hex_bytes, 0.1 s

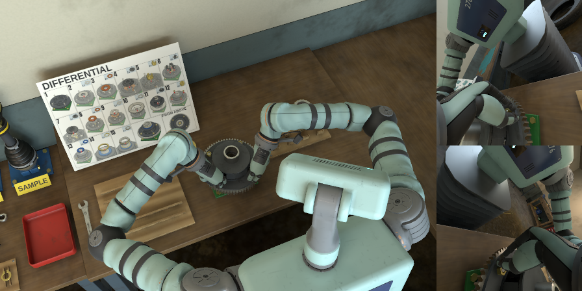R 88 1085 561, -16 99 7, -40 0 -92, 3, tips 17 27 105, 13 49 105, 5 37 63. L -25 1086 535, 7 99 16, -91 0 40, 0, tips 12 -30 105, 13 -48 106, 6 -36 63. Base. Camera 1180, -1 85 52, 100 1 0

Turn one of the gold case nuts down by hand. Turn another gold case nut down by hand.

800800800800800800FFF7F480A7FE8008008008008008008077FA807800800800FFF8008008008027EC805800800800800800800
